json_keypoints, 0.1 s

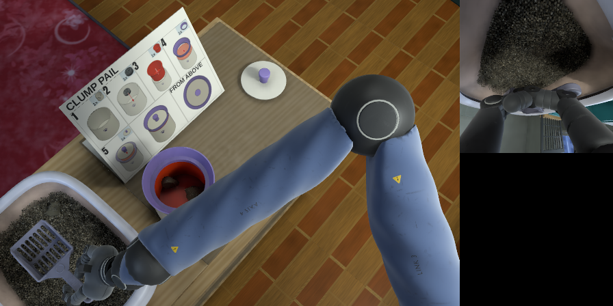R 776 149 148, 46 45 -77, -70 72 0, 0, tips 0 -3 165, 15 -27 117, -15 32 178. Base. Camera 444 -28 1173, 30 -26 -92, -65 -76 0
{"arm": {"points": [720.4, 95.7, 240.6, 782.5, 142.1, 148.4, 768.5, 156.5, 148.4], "thumb": [0.0, -3.3, 165.0], "index": [15.2, -27.0, 116.9], "middle": [-15.2, 31.7, 178.2]}, "base": [0.0, 0.0, 0.000]}

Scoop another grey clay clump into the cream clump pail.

{"arm": {"points": [720.2, 95.7, 240.7, 782.4, 142.0, 148.6, 768.5, 156.4, 148.6], "thumb": [0.0, 2.8, 162.0], "index": [15.2, -27.5, 116.1], "middle": [-15.2, 14.2, 172.9]}, "base": [0.0, -0.1, 0.000]}
